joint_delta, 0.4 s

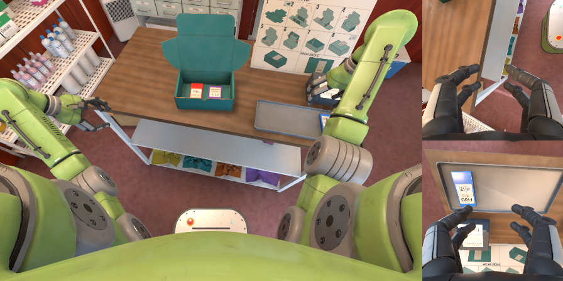R joints 26 -1 94 28 67 -154 -42, 508 -393 136, 10 -1 -99, 14 99 0, 68, tips 19 -43 146, 18 42 147, -18 42 146, -18 -42 146. L joints 44 -10 76 52 97 -151 29, 475 404 76, 35 -37 -86, -93 0 -38, 44, tips 19 29 146, 18 -30 147, -18 -30 146, -18 29 146. Torso joints 619. Base. Head 0 63. Camera 96 1 626, 45 0 -89, 0 -100 0

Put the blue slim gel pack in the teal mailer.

R605528411548479529380501t500500500i500500500m500500500 L500500500500499500500501t500500500i500500500m500500500r500501500 B500500500
